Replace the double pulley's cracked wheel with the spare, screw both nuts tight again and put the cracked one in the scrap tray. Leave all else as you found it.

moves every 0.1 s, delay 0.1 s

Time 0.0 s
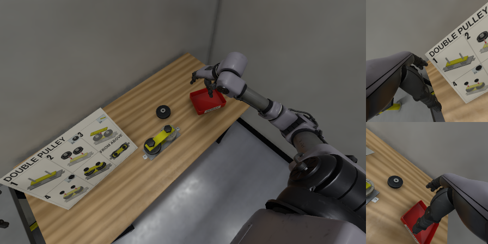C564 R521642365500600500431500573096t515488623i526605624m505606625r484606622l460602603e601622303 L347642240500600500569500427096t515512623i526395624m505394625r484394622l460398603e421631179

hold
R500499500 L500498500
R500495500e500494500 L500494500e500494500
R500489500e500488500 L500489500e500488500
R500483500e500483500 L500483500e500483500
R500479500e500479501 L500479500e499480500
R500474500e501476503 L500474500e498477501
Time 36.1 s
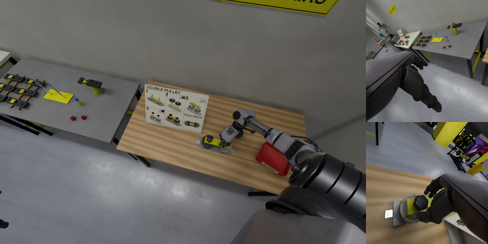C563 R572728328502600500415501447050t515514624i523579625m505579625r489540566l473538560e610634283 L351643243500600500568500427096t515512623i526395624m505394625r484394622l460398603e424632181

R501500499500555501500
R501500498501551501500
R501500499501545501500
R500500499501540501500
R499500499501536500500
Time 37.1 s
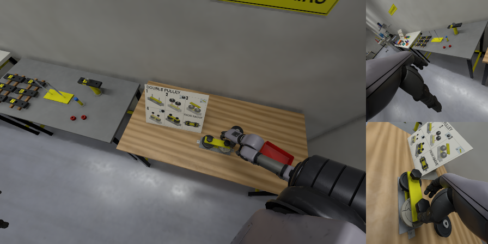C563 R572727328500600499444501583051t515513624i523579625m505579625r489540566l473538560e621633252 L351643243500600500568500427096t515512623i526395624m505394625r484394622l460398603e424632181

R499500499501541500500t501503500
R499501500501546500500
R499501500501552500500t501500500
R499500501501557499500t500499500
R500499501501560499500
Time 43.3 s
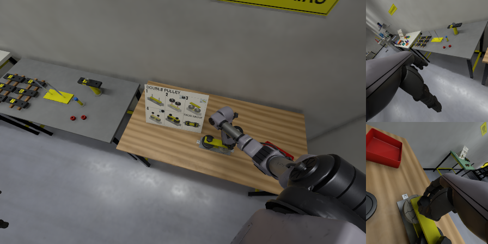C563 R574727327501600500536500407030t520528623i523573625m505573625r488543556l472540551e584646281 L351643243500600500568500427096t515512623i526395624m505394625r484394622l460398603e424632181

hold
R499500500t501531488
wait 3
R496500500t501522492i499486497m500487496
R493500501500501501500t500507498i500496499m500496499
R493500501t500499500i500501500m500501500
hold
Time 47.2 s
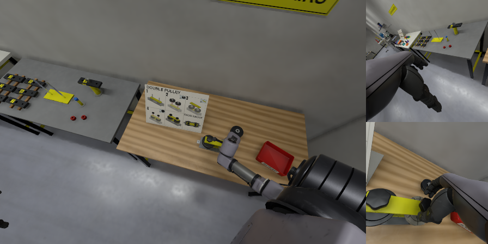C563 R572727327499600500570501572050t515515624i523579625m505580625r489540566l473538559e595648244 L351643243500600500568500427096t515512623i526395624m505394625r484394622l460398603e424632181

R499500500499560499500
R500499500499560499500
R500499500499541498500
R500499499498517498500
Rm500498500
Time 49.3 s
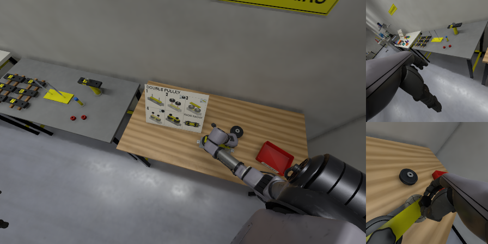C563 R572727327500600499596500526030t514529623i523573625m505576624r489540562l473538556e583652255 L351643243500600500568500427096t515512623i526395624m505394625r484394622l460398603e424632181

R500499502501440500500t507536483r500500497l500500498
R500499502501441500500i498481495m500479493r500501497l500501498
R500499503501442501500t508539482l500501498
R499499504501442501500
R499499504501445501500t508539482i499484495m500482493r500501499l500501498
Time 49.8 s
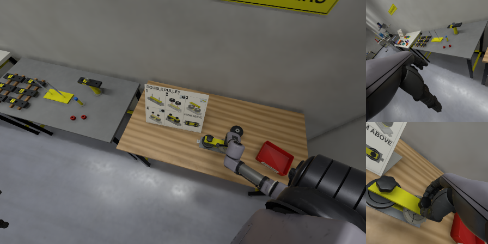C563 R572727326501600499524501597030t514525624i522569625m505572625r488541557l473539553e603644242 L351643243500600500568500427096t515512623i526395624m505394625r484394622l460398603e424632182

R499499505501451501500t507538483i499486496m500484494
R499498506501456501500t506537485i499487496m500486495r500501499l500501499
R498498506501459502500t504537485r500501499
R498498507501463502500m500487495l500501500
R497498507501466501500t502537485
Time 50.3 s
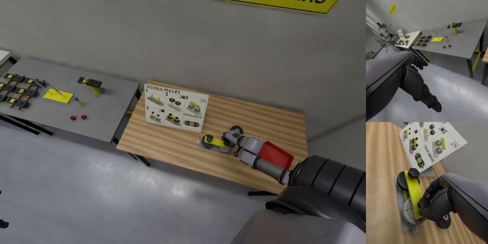C563 R573727326501600499445501583030t517524624i522569625m505570624r488543556l472540551e619633249 L351643243500600500568500427096t515512623i526395624m505394625r484394622l460398603e424632182

R497499507501465501500t502536485i499485495m500486494
R496499507501465501500
R496498507501465501500
R496498507500463501500t501540483i499483495m500485494
R496498507500458502500
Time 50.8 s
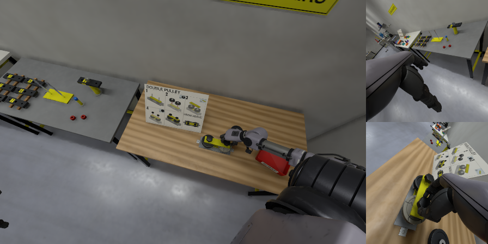C563 R573727326502600500407502536030t519524624i522568624m505569624r488543556l472540551e626626265 L351643243500600500568500427096t515512623i526395624m505394625r484394622l460398603e424632182

R495497507500452502500t501541483m500484494
R494497507500447502500t500540483
R494497507500443502500
R493497506499442502500t499539484m500485494
R493497506499441501500
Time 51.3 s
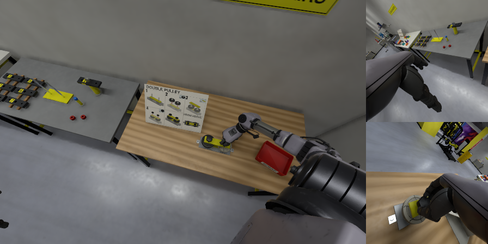C563 R574727326501600501415501447030t521525624i523570625m505570625r488543556l472540551e617629281 L351643243500600500568500427096t515512623i526395624m505394625r484394622l460398603e424632182

R492497506499441501500t499537485i499483495m500485494
R492497505500442501500t499535486m500485494
R492497504500441501500t499534487i499483495m500485494
R491497503499446500500t498532487
R492497503499464499500
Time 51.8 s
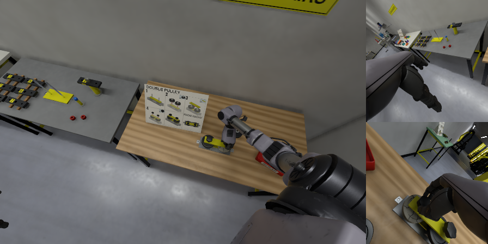C563 R573727327499600501504501400030t521527624i523572625m505572625r488543556l472540551e593642284 L351643243500600500568500427096t515512623i526395624m505394625r484394622l460398603e424632182

hold
R497499501500498500500t500532487i498480495m500482493
Rt502534485i498480494m500480492
hold
R497498501
R496491500500504501500
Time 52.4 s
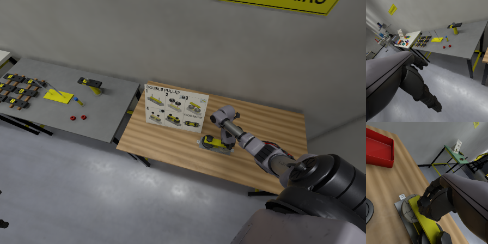C563 R573726327501600500525500403030t519528623i523572625m505573626r488543556l472540551e586645282 L351643243500600500568500427096t515512623i526395624m505394625r484394622l460398603e424632181

R496485497500509501500t502535484i498479494
R498488490500519500500
R497495483500528500500
R494499477499539500500
R493500472499548500500t504535484
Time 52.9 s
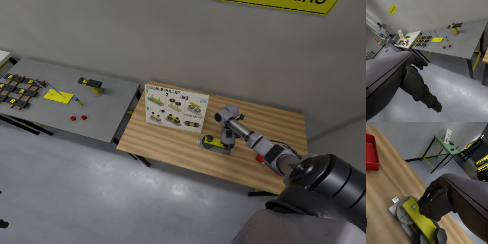C563 R571722324500600501501501400030t518528623i523572625m505573625r488543556l472540551e596642281 L351643243500600500568500427096t515512623i526395624m505394625r484394622l460398603e424632181

R493499469499553501500
R492499468499554501500
R492501469499555501500
R492504472500554502500
R493506475500554502500
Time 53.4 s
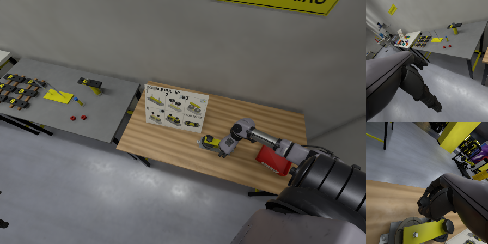C563 R566722309502600501421502438030t519528623i523572625m505573625r488543556l472540551e621629271 L351643243500600500568500427096t515512623i526395624m505394625r484394622l460398603e424632181

R494509477500555501500
R495513480500555501500
R496517484500554501500
R497519490501548501500t504536484m500480492
R498519495501540501500
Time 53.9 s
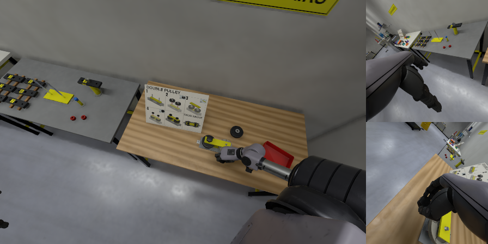C563 R563728298501600499405501531030t519527623i523572625m505573625r488543556l472540551e625628243 L351643243500600500568500427096t515512623i526395624m505394625r484394622l460398603e424632181

R499518498501536500500
R499515498501529500500
R499512497501522500500
R500511499500518500500
R500510500500517500500
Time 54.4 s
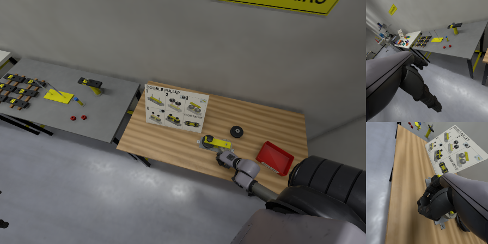C563 R563736297500600500437500578030t521527623i523572625m505572625r488543556l472540551e610636226 L351643243500600500568500427096t515512623i526395624m505394625r484394622l460398603e424632181

R499510500500517500500t502529488i498483496m500484494l500500499
R499510499500517500500t501526490i499485496m500486495
R499515500501519500500t502531487i498482495m500484493
R500520500501519500500t502535484i498480494m500481492
R499521501500512501500t502537483i498479494m500480492l500500501
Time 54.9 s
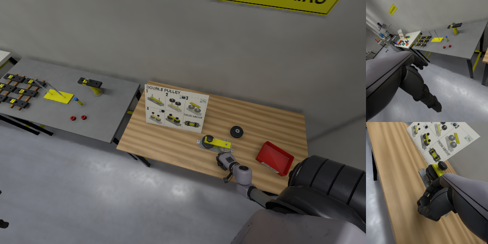C563 R563742297501600500465500594030t521527623i523572625m505572625r488543556l472540550e605639226 L351643243500600500568500427096t515512623i526395624m505394625r484394622l460398603e424632181

R499519501500505501500
R501512501
hold
hold
hold
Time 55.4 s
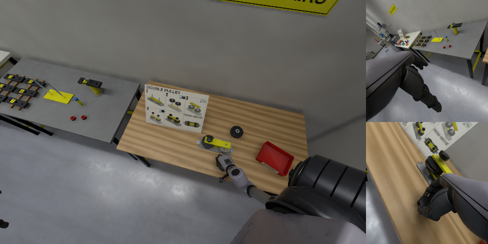C563 R563750297500600500475500597030t521527623i523572625m505572625r488543556l472540551e602642231 L351643243500600500568500427096t515512623i526395624m505394625r484394622l460398603e424632181

Rt501529489i499484496m500485495
Rt500510497i499494499m500495498
Rt500499500i500501500m500501500
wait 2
R500499500t500500499i500501500m500501500
R500493500t500498500i500503500m500503500
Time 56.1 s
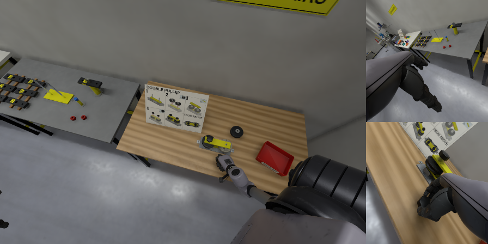C563 R563750297500600500475500597034t521525624i523574625m505574625r488543556l472540551e602642231 L351643243500600500568500427096t515512623i526395624m505394625r484394622l460398603e424632181

R500485500500502500500t498491500i501507500m500507500r500499503l500499502
R499475500500511500500t496487501i501509500m500510500r500498506l500499504
R499468500500522500500t495487501i501510500m500510500r500497507l500499504
R499461501500533499500t496488500i501510500m500510500r500499505l500499504
R498456504500543499500t498489500i501511500m500510500r500500504l500499504
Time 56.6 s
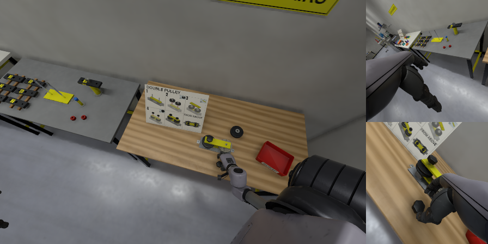C563 R563738297499600500497500600060t517511624i524585625m505586625r489540562l473539555e601640223 L351643243500600500568500427096t515512623i526395624m505394625r484394622l460398603e424632181

R493460512500549499500t499489500i501511500m500511500l500499503
R489468522500552499500t499491500i501508500m500508500r500500502l500499502
R484479535500554499500i500503500m500504500
R479488543500555499500t500498500i500499500m500500501
R476494551500555499500m500498500
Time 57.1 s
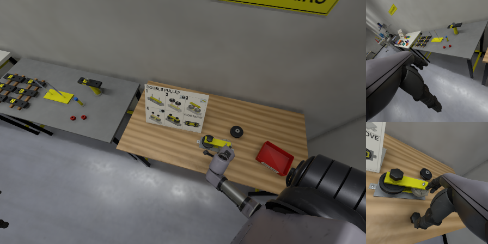C563 R558722308499600500577501564087t515497624i525598625m505599625r489540566l473538559e584647223 L351643243500600500568500427096t515512623i526395624m505394625r484394622l460398603e424632181

R476497552500552498500
R478498549500548498500
R481498542499541499500
R487498531499531499500
R490498523500521499500
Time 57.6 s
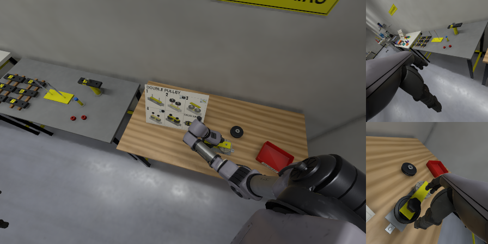C563 R547722331499600500599501485085t515497624i525597625m505597625r489540566l473538559e560653262 L351643243500600500568500427096t515512623i526395624m505394625r484394622l460398603e424632181

R495500510500511500500
R499500504500504500500
hold
R500500500
hold
hold
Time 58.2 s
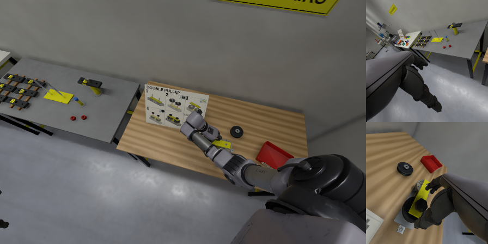C563 R545721335500600500596500471085t515497624i525597625m505597625r489540566l473538559e555651273 L351643243500600500568500427096t515512623i526395624m505394625r484394622l460398603e424632181

R500505500t500504500i500496500m500496500
R500510499t500508500i499493500m500493500
R499513499500499500500t500510500i499491500m500490500
R499512500t500511500i499490500m500490500
R500510500t500511500i499490500m500489500
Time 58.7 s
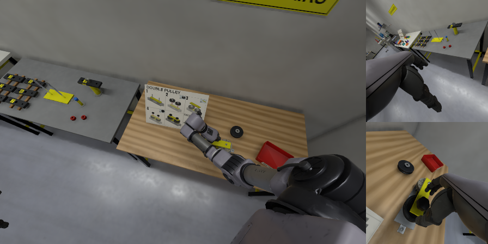C563 R545726335500600500596500472067t515506624i524588625m505588625r489540566l473538559e554651273 L351643243500600500568500427096t515512623i526395624m505394625r484394622l460398603e424632181

R500509500t500511500i499489500m500489500
R500506499500499500500t500510500i499489500m500489500
Rt500510500i499489500m500501500
Rt500509500i500501500m500502500
R498500501t500500499i500497499m500497499
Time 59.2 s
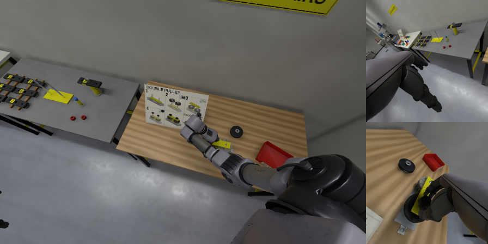C563 R545729335501600500596499473040t515522624i523575626m505578625r489540566l473538559e553650274 L351643243500600500568500427096t515512623i526395624m505394625r484394622l460398603e424632181

Rt501511497i499490498m500489498r500500498l500500499
R499500501500498500500t503526491i498481496m500481495r500500497l500500497
R498500501500491501500t504536485i498476494m500477492r500500497
R497499501500482501500r500500497l500500498
R498499501501465501500t503534484i498475492m500476491r500500497l500500498
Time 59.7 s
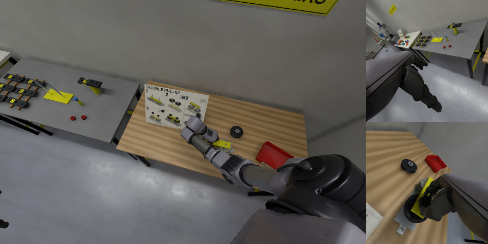C563 R546729335500600499598500481030t517529623i523573625m505575625r489540563l473538556e553651273 L351643243500600500568500427096t515512623i526395624m505394625r484394622l460398603e424632181

R498499502501449501500i498475493m500476492r500500497l500500498
R498499502501441500500t500534484r500500497l500500498
R498499503501438500500m500477492r500501497l500501498
R499500502501439501500t504537483i498479494l500501498
R500500502501439501500
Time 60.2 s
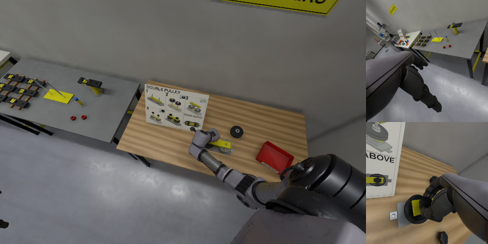C563 R545729335500600499574500568030t512526623i522569625m505573625r488541558l473538553e565654255 L351643243500600500568500427096t515512623i526395624m505394625r484394622l460398603e424632181

R500500503501441501500t508539482i499482494m500479492r500501498l500501498
R500500503501440501500t508539483i499484495m500481493
R500499504501444501500
R500499505501450501500
R499499506502452501500i499485495m500484494r500501500l500501500
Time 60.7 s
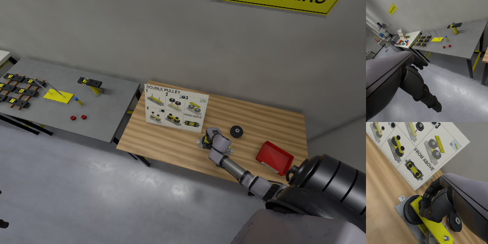C563 R545729334501600498480502598030t515524624i522567625m505570624r488542556l472539551e588650247 L351643243500600500568500427096t515512623i526395624m505394625r484394622l460398603e424632182

R499499506502454501500
R499499507501455501500t503540484i499483494m500483493
R498500507501454501500
R498500507501452502500
R498499507501451502500
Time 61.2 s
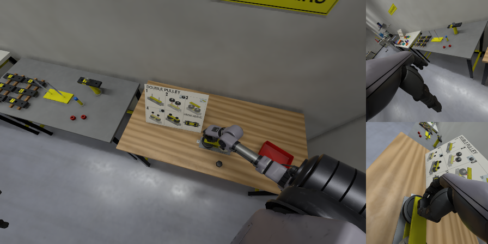C563 R546729333502600499414502551030t520523624i522567624m505568624r488543556l472540551e602644259 L351643243500600500568500427096t515512623i526395624m505394625r484394622l460398603e424632182

R497500507501445502500
R497500507501441502500
R496499508500439502500
R495499508500440502500t499541482i498481494
R495499508500439502500
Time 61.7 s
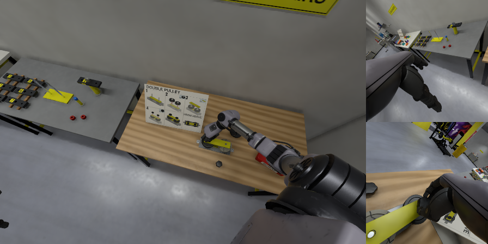C563 R547729334502600499411501455029t522524624i522569625m505569624r488543556l472540551e596642281 L351643243500600500568500427096t515512623i526395624m505394625r484394622l460398603e424632182

R494499507500440502500
R493499506500439501500
R492499505500439501500
R492499504500440501500
R492499504500449500500
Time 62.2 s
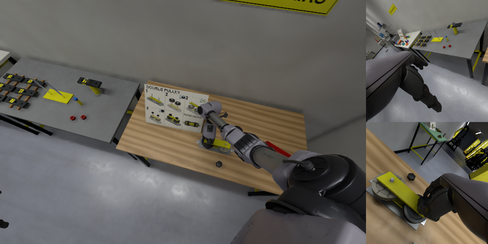C563 R547728334500600499497499400029t523528623i523572626m505571625r488543556l472540551e567644293 L351643243500600500568500427096t515512623i526395624m505394625r484394622l460398603e424632182

R492499503501471500500
R493499503501491500500
Rt498535484i498476492m500479491
hold
R498500501500500500500
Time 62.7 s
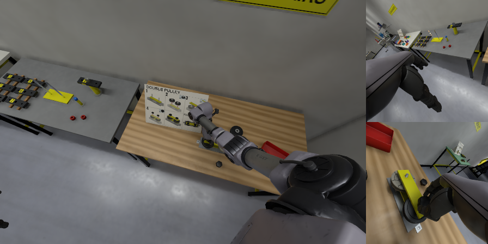C563 R547728335501600499533499406029t522528623i523572626m505572625r488543556l472540551e556644291 L351643243500600500568500427096t515512623i526395624m505394625r484394622l460398603e424632182

hold
hold
hold
R499500500500500500500
hold
hold
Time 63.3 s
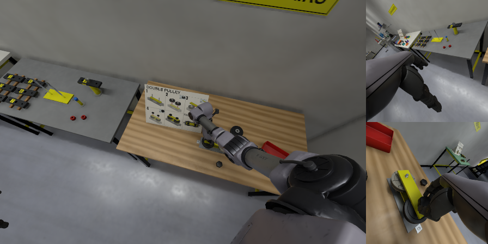C563 R547728335502600499533499406029t521528623i523571625m505572625r488543556l472540551e557644291 L351643243500600500568500427096t515512623i526395624m505394625r484394622l460398603e424632181

Rt501536484i498477493
R500500500
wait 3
R496500501500499501500t501533487i498480494m500481493
R493499502501499502500t500516495i499491498m500491497
R493499502t499500500i500499500m500499500
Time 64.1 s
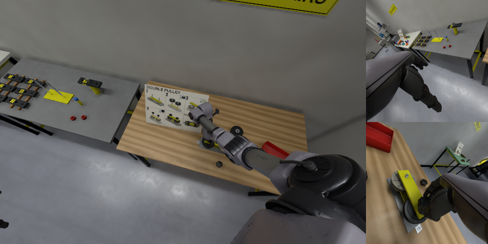C563 R547728335501600499533499406029t521528623i523571625m505572625r488543556l472540551e557644291 L351643243500600500568500427096t515512623i526395624m505394625r484394622l460398603e424632181

R493500502t499499500i500499500m500500499
R494500502500501501500t499499500i500499500m500500499
R495500501500502501500t499499500i500498500m500499500
R497500502500503500500t500498500i500498499m500501500
R498500502500508500500t499493500i500501499m500504500r500499502l500499501
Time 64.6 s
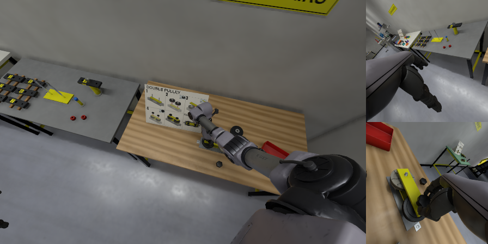C563 R546728335500600500533500405035t521526623i523577626m505575625r488543556l472540551e556644291 L351643243500600500568500427096t515512623i526395624m505394625r484394622l460398603e424632181

R498500501501528501500t497489501i500504499m500509500r500499505l500499504
R499500501501548501500t496491501i500504500m500507500r500497506l501498505
R501499501500558500500t496495501m500502500r500498506l500498505
R501499500499560501500t497498500i500499500m500498500r500499505l500499504
R501500499499561501500m500497500l500500503
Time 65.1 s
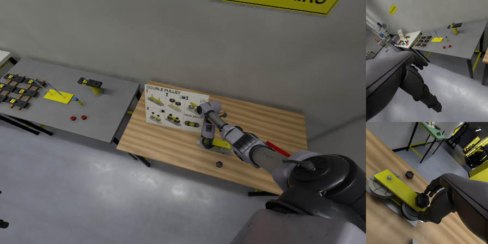C563 R545729335501600501474501403052t517515624i524582625m505583625r489540562l473538556e569644292 L351643243500600500568500427096t515512623i526395624m505394625r484394622l460398603e424632181

R501500499500560501500i500498500r500500502l500500502
R500499500500561501500i500499500
R501499499500560502500m500499500
R501500499501559502500
R500500499501556501500
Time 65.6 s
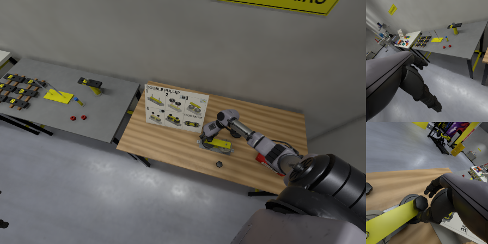C563 R545728335502600499402501479050t516514624i523580625m505580625r489540566l473538559e598642280 L351643243500600500568500427096t515512623i526395624m505394625r484394622l460398603e424632181

R499500499501552501500
R499499500501549501500
R499499499502547501500t500501500
R498499500502546500500
R498500499501546500500
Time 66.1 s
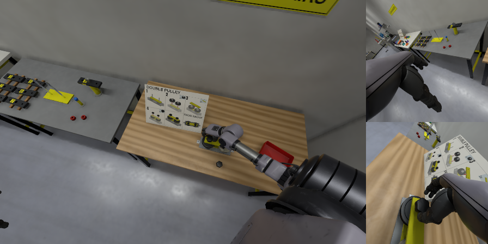C563 R546728335500600499424501565051t515513624i523580625m505579625r489540566l473538559e602645258 L351643243500600500568500427096t515512623i526395624m505394625r484394622l460398603e424632181

R498500500501546500500t500502500
R499500500501549499500
R498500500501551499500
R499500500501555499500
R500500501501558499500
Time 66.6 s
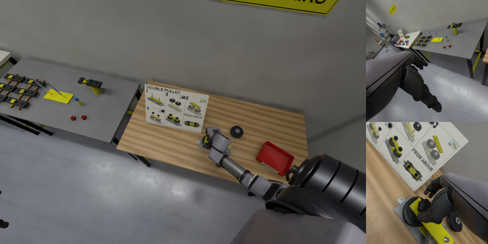C563 R545728335499600498501502600050t515515624i523580625m505579625r489540566l473538559e586651247 L351643243500600500568500427096t515512623i526395624m505394625r484394622l460398603e424632181

R499500501501560498500
R499499500500560498500
R499499500500561499500
R500499500500561499500
R500499501499561498500
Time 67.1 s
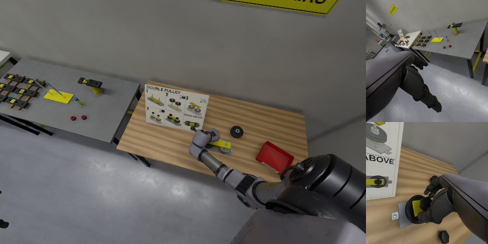C563 R545729335498600500588502547050t515515624i523580625m505579625r489540566l473538559e564654256 L351643243500600500568500427096t515512623i526395624m505394625r484394622l460398603e424632181

R500499501498556498500
R500498500499534499500
R500499499499513499500
Rm500497500
Rm500498500
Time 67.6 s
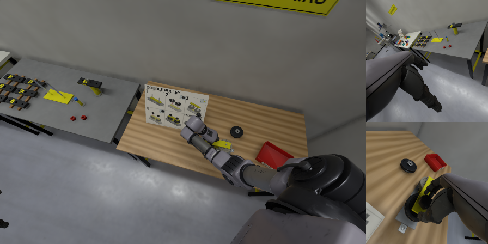C563 R545728335500600501597500475050t515515624i523580625m505580625r489540566l473538559e553651273 L351643243500600500568500427096t515512623i526395624m505394625r484394622l460398603e424632181

R500499500
hold
Rt500504500i500496500m500499499
Rt500507500i499493500
R500500500500499500500t500510500i499490500
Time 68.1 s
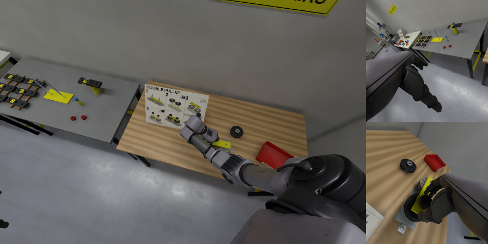C563 R545728335500600500597500475047t515517624i523578625m505580625r489540566l473538559e553651273 L351643243500600500568500427096t515512623i526395624m505394625r484394622l460398603e424632181

R500500500500498500500t501503500i500498500m500497500
R499500500500495500500t502515496i499492498m500490498r500500498l500500498
R498500501500490501500t503528490i499485496m500484496r500500497
R498500501500476501500t504535485i498480495m500480494r500500497l500500497
R498500501500457501500t503531487i498480495m500481494r500500497
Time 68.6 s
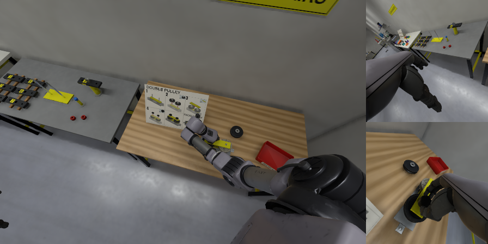C563 R545728335500600499599500486031t516529622i523574625m505576625r489540564l473538558e554651272 L351643243500600500568500427096t515512623i526395624m505394625r484394622l460398603e424632181

R498500500501444500500t504535484i498476493m500476492r500500497l500500498
R499500501501439500500t505535484r500500497l500500498
R499500502501439501500t506536483i498478494r500501497l500500498
R500500502501441501500m500478493r500501497l500501498
R500500503501440501500t508536484i499482495m500481494l500501498
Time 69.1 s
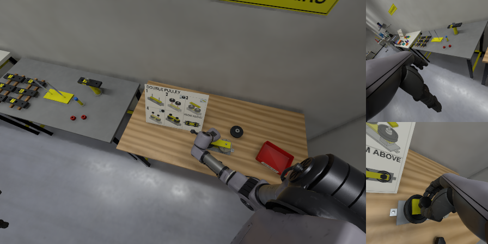C563 R545728334500600499565501576030t513527623i523570625m505573624r488541559l473538554e568654252 L351643243500600500568500427096t515512623i526395624m505394625r484394622l460398603e424632182

R499500503501440501500t508535486i499485496m500483495r500501498l500501498
R499500504501442501500t507534487i499487497m500486496l500501498
R499500504501447502500t505532488i499489497m500488496r500501499
R498500505501451502500t504530490i499490498m500490497r500501499l500501499
R498500505502454502500t503529491i499492498m500492498
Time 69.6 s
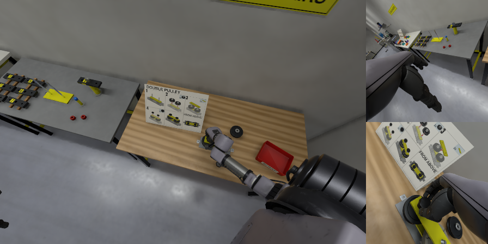C563 R546728334501600498470502595031t516524624i522569625m505570624r488542556l472539551e591650247 L351643243500600500568500427096t515512623i526395624m505394625r484394622l460398603e424632182

R497500506502455502500t502528491m500493498
R497500506501455502500t500527492i500493498m500495498
R497500506501454501500t499526492i499491497m500492497
R496500506501452502500t499529491i499489497m500491497
R496500506500448502500t500532489i499488497m500490496
